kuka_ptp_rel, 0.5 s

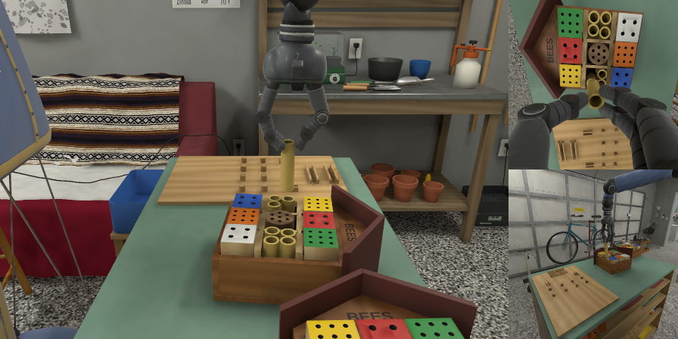R joints 125 31 -125 98 -72 28 -21, 796 -218 1073, -3 -1 -100, -99 12 3, 14, tips 0 -18 175, 15 17 177, -15 19 178. Torso joints 662. Base. Camera 719 -958 1319, 1 92 -38, 100 -1 0

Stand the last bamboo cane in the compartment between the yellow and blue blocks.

PTP_REL {A1 -0.51, A2 1.25, A3 -1.22, A4 -0.33, A5 0.57, A6 -0.89, A7 -1.62}
GRIP(0.0)
SET_thumb({thumb_x 0.0, thumb_y -0.4, thumb_z 1.1})
